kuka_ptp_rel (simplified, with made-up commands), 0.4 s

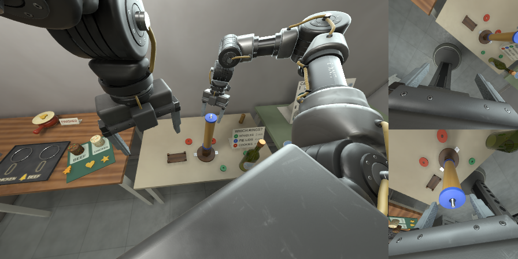R joints 113 52 -120 108 -67 27 25, 461 -332 1044, -16 27 -95, -86 -50 0, 77. L joints 134 -3 -84 112 -73 41 -146, 314 -44 1252, 0 0 -100, 0 -100 0, 110. Torso joints 802. Base. Camera 117 -39 1492, 55 -32 -77, -50 -86 0

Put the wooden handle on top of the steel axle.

R: PTP_REL {A1 0.65, A2 -0.05, A3 0.18, A4 -0.21, A5 -0.61, A6 0.65, A7 -0.14}
R: GRIP(84.7)
